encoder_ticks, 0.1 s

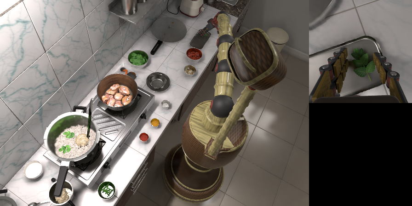R joints 71 74 9 29 25 52 -64, 420 -843 35, 41 -16 -90, -35 -94 1, 54. Torso joints 257. Base. Camera 63 855 1618, 21 -48 -85, -88 -47 4
2855,2894,2156,2377,2332,2642,1325,54,257,0,0,2048

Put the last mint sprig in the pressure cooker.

2856,2894,2157,2377,2338,2640,1321,33,257,0,0,2048
